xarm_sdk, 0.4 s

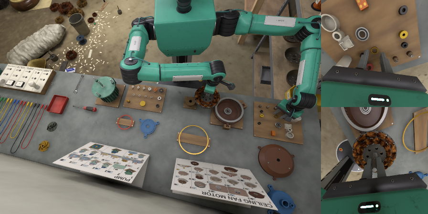R 446 132 993, 0 0 -100, 93 -36 0, 12. L 529 571 824, 0 0 -100, -72 -69 0, 31. Base. Camera 864 -38 1810, -38 -11 -92, -2 99 -12
right.set_servo_cartesian([446.3, 131.6, 993.1, -179.8, 0.1, 68.9])
right.set_gripper_position(93)
left.set_servo_cartesian([529.2, 570.9, 824.4, 180.0, -0.1, -46.3])
left.set_gripper_position(240)
base.move(0.0, 0.0, 0.0)

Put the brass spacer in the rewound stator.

right.set_servo_cartesian([473.0, 215.0, 983.4, -179.9, -0.1, 68.9])
right.set_gripper_position(0)
left.set_servo_cartesian([528.8, 570.6, 825.1, 180.0, -0.2, -46.3])
